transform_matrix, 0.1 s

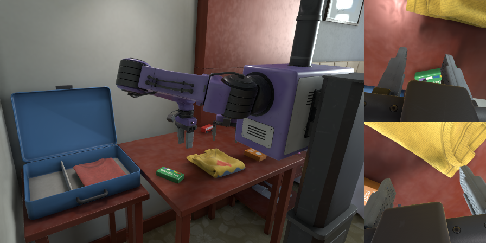R 384 -58 156, -1 0 -100, 71 70 -1, 94. L 415 155 169, -2 0 -100, -100 -1 2, 50. Base. Camera -354 710 587, 78 -54 -32, -56 -83 4
right matrix: -0.703 0.711 -0.006 0.384 0.711 0.703 -0.003 -0.058 0.003 -0.006 -1.000 0.156; gripper: 0.094
left matrix: 0.006 -1.000 -0.024 0.415 -1.000 -0.006 -0.001 0.155 0.001 0.024 -1.000 0.169; gripper: 0.050
base: 0.000 0.000 0.000

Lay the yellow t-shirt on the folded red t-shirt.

right matrix: -0.554 0.832 -0.017 0.393 0.832 0.554 -0.009 -0.055 0.002 -0.019 -1.000 0.154
left matrix: 0.006 -0.999 -0.033 0.415 -1.000 -0.006 -0.001 0.134 0.001 0.033 -0.999 0.163
